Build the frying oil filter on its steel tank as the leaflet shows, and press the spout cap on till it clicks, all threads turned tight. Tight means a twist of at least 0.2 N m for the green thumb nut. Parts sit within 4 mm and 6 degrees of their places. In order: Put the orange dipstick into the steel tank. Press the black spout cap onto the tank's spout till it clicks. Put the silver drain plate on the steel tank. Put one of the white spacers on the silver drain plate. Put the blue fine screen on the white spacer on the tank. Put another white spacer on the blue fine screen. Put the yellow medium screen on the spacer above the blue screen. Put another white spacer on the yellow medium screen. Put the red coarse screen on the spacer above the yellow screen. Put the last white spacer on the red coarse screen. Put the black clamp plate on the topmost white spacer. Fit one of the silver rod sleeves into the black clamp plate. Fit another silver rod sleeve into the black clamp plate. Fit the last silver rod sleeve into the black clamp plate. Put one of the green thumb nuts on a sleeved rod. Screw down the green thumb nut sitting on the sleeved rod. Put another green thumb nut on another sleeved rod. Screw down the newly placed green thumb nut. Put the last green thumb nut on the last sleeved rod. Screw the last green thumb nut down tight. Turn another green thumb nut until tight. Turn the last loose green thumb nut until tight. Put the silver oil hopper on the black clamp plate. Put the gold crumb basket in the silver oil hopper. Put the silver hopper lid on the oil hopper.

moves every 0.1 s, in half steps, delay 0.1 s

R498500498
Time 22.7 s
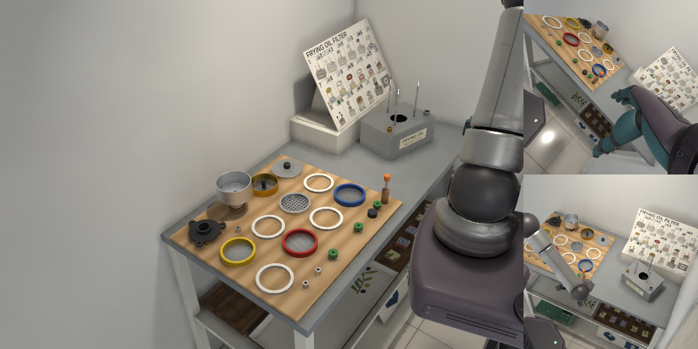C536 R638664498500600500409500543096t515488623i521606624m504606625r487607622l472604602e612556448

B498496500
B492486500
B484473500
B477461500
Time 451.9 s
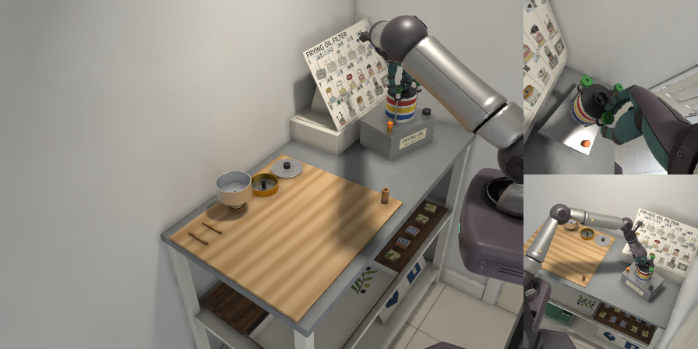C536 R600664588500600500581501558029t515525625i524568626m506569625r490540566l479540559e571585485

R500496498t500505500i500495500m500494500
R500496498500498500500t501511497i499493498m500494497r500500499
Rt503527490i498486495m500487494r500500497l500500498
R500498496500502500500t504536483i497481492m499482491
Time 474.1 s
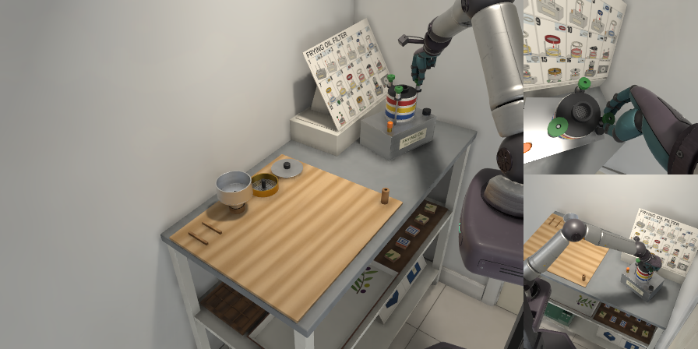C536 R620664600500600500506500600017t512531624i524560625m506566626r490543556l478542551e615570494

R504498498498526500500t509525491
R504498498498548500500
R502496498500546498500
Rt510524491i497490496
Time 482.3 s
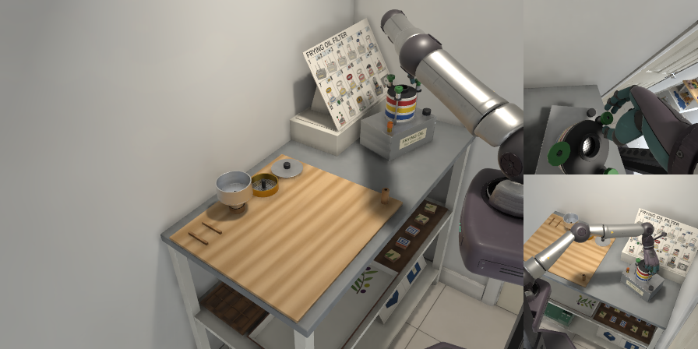C536 R620664600500600500600500508032t513523624i525570625m507571625r490540560l478540554e588605506

Rl500501504
Rt501501500r500500502
Rr500500502
Rr500500502l500500501
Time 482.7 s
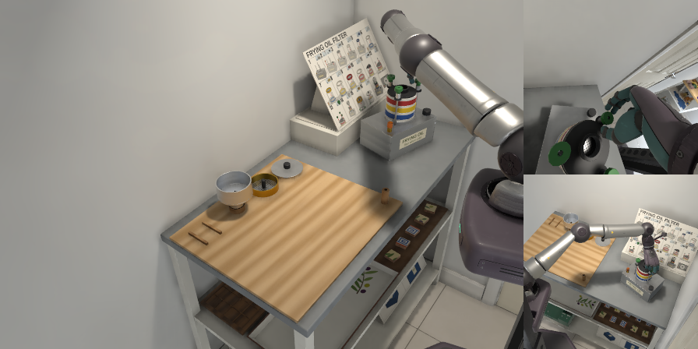C536 R620664600500600500600500508031t514524624i524570626m507570625r490540563l478540557e588605506

Rr500500502
Rr500500502
Rr500500502l501499501
hold
R500492496t501498500i500501500m500501500
R500470498500498500500l500500501
R498444498500494500500
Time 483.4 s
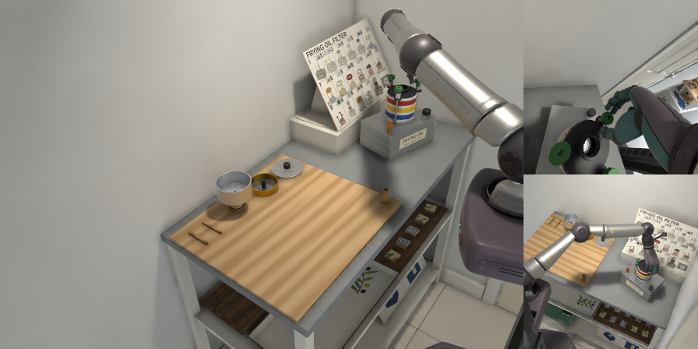C536 R620663600500600500600500508033t515523624i524571626m507571625r490540566l479539559e588604506

R492436503500482500500
R486444505500468500500
R477460510500458500500
R469474512500456500500
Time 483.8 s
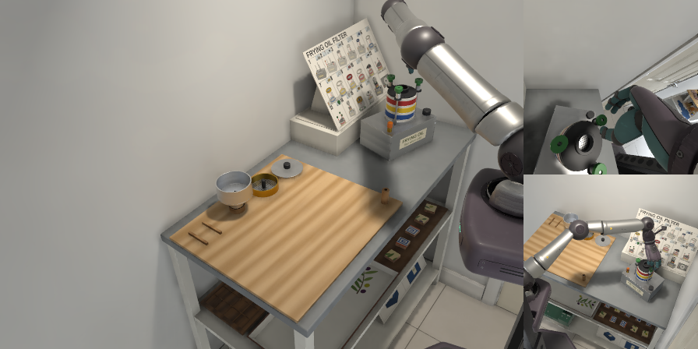C536 R619654601500600500598500520034t515522624i524571626m507571625r490540566l478540560e587599504

R465488515500454500500
R463498517502454500500
R463506517502454500500
R463506517502454500500
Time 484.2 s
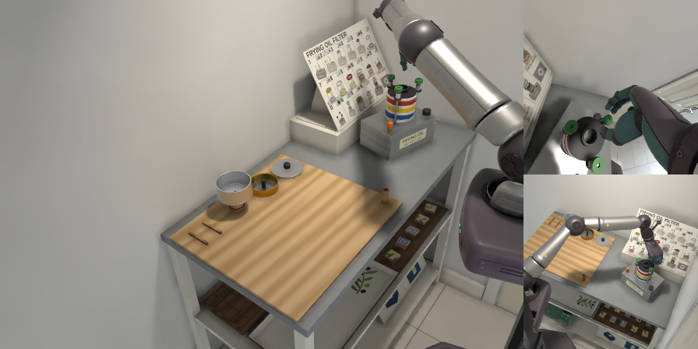C536 R613652604500600500589500546034t515522624i524571626m507571625r490540566l478540560e585594501

R463508515500454500500
R463508515500454500500
R465510517500454500500
R465514517502454500500
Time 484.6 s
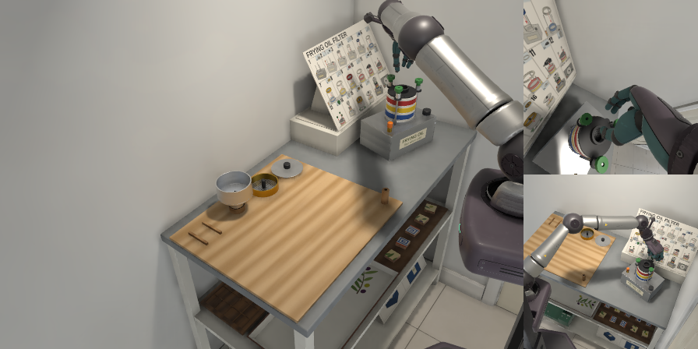C536 R606654608500600499573500569034t515522624i524571626m507571625r490540566l478540560e584591499

R467526515502458500500
R469536512502462502500
R479542508500474502500
R490540503
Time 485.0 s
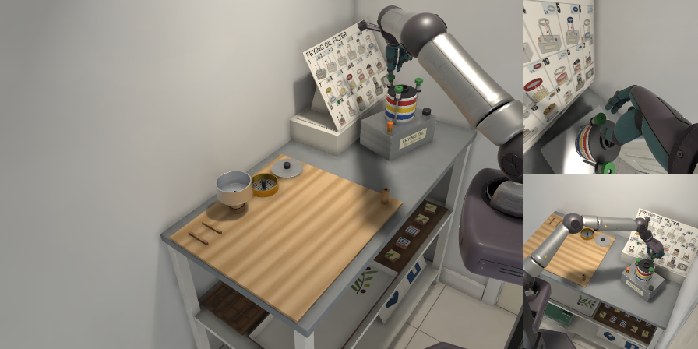C536 R600659611500600500554500584034t515522624i524571626m507571625r490540566l478540560e585590498

R498526500
hold
hold
hold
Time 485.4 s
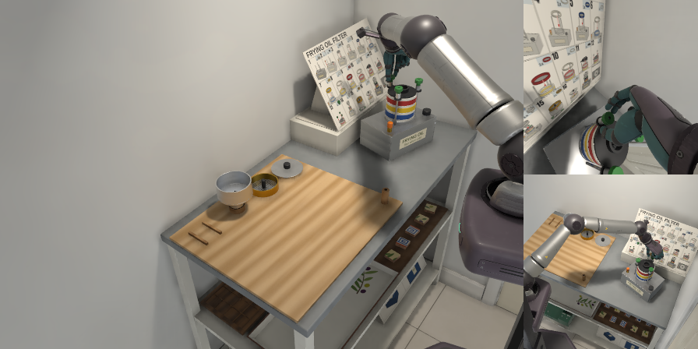C536 R599664611500600500551500586034t515522624i524571626m507571625r490540566l478540560e585591499

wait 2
R502498496500464500500t500502500i500499500m500499500
R502500496500428500500t500506500i500494500m500495500
R504498496500402500500t500510500m500495500
R502496498502400502500t500505500i500493500m500494500e623452514
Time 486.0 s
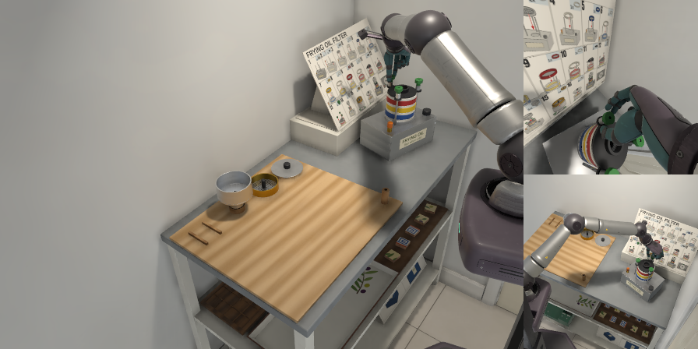C536 R599664611500600499535501594030t515524624i524569626m507569626r490540566l478540560e590587499

R500492498504428502500t500504500i500494500m500494500
Rt499503499i499497499m500498499
R498494498502488500500t500513496i498494497m499495497r500501498l501500498
R500496496500506500500t501522492i498490496m499492495r500500497
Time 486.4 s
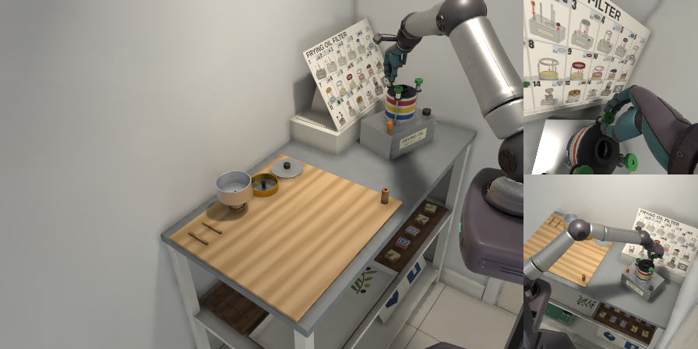C536 R600664611500600500491500600020t516528625i524564626m507565626r490540566l478540560e605581501

R502498496500542500500t502524491i498489496m499490495r500500497l501500497
R502496498500580502500m500490496r500500497
R502494498500608500500t501522492i498489497r500500497l501500498
R502494498500620498500r500500497l500500498
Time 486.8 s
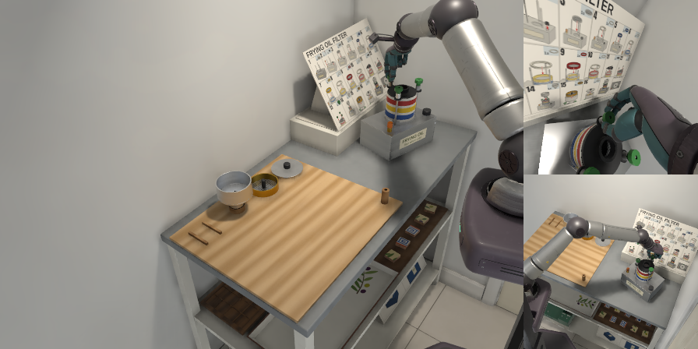C536 R599664611499600499518501598017t516531624i523563625m506565625r490540562l479540556e592586499

R502494498502616498500r500500497l500500498
R502494498502604498500
R504494498502592498500r500501497l500501498
R504494496502578498500
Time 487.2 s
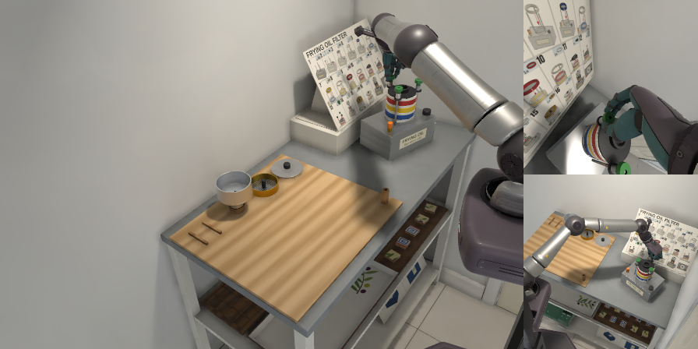C536 R599664611499600499570501571017t515531624i523563625m506565625r490540560l479540554e582599502

R504494496500560500500
R504494494500544500500m499489496r500501498l500501498
R505494492500526502500
hold
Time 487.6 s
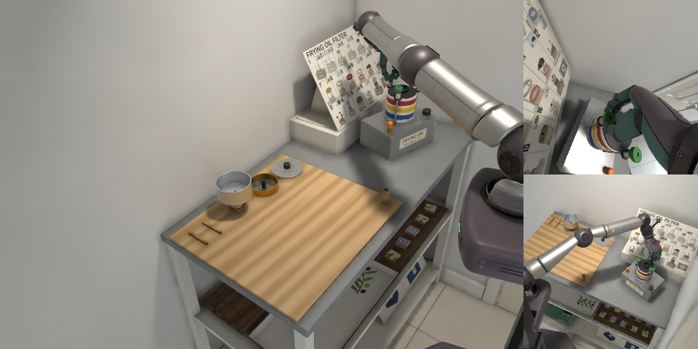C536 R599664612500600500592500539017t514531624i523563625m506565625r490541557l478541552e591615510

Rr499502499
hold
hold
hold
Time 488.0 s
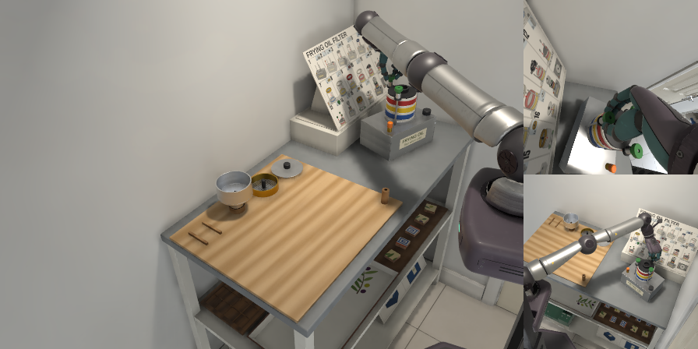C536 R599664612500600501594500534017t515531624i523563625m506565625r490543556l478542551e596619513

Rt501515495i499493497m500492497
Rt500504499i500498499m500498499
Rt500498500i500501500m500502500
Rt500497500i500503500m500503500
Rt500494500i499506500m500505500r500499501l500500501
R504498494500500500500t500494500i499506500r500498504l500499504
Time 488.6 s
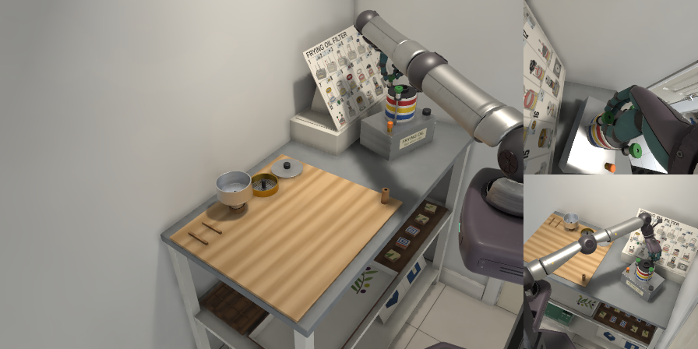C536 R599664611500600500594500534024t515528624i524566625m506568625r490543556l478542551e596619513

Rt500496500i500503500m500501500l500499503
Rt500499500r500499506l501498505
Rl501500503
Rr500500502l500500503
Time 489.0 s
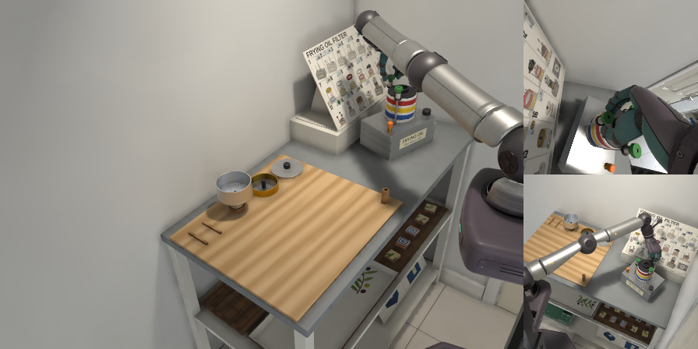C536 R600664611500600500594500534031t515523624i524570625m506570625r490541561l478540556e596618513

Rr500500502l500500502
Rr500500502
hold
Rr500500502l501500501
hold
Rl501499501
R502496498500498500500
R502496498500488500500
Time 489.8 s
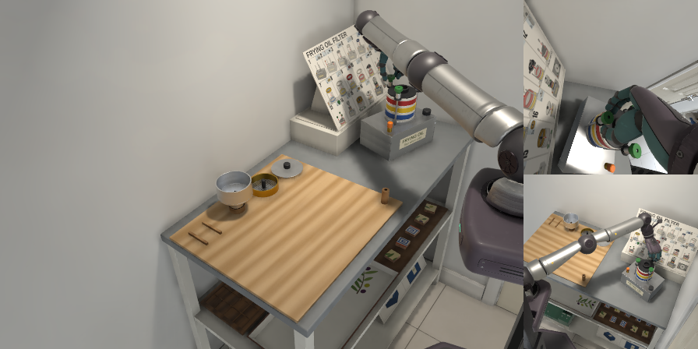C536 R600664611500600500594500534031t515524624i524570625m506570625r490541566l479539559e596618513

R504498496500480500500
R501496492500472502500
R501496492500466500500
R504496494500462500500
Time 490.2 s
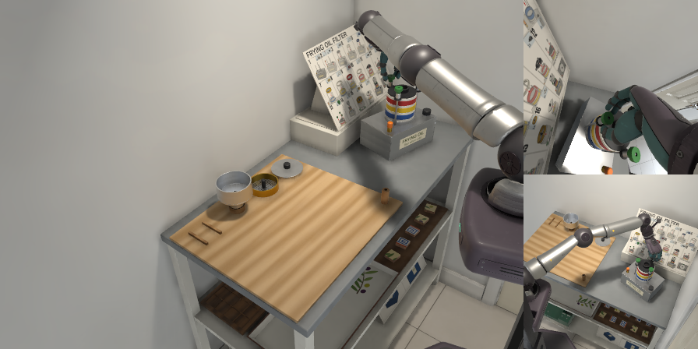C536 R600664611500600500590500543031t515524624i524570625m506570625r490541566l479539560e588611508

R504498494500460500500
R504498494500448500500
R502498496500422500500
R502498496502398502500
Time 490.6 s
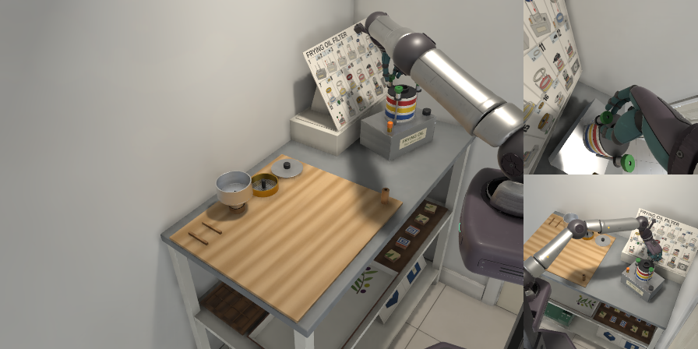C536 R600664611500600499574501568031t515524624i524570625m506570625r490541566l479539560e582598501

R502498496502384502500
R502498496502380502500
R500496496502378500500
R500492498502378502500
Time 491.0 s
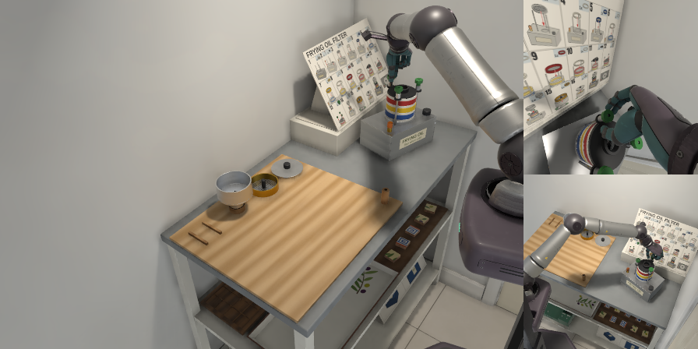C536 R600665610500600498524502597031t515524624i524570625m506570625r490541566l479539560e593585499

R498490498504378504500i500499500
R500488500502380504500t500504500i500499500
R500488500502382504500
R504490500502396504500t500504500
